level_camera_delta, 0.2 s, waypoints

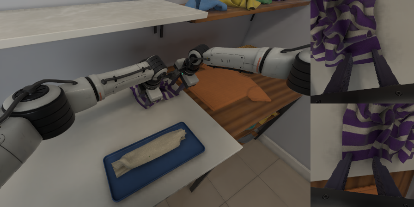R 107 448 570, -21 90 38, -43 -44 79, 44. L -52 450 475, -21 90 38, 43 43 -79, 42. Base. Head -10 45. Camera 1267, 0 71 71, 100 0 0

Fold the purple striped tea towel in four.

R500503500 L500502500 B500500500 E500500
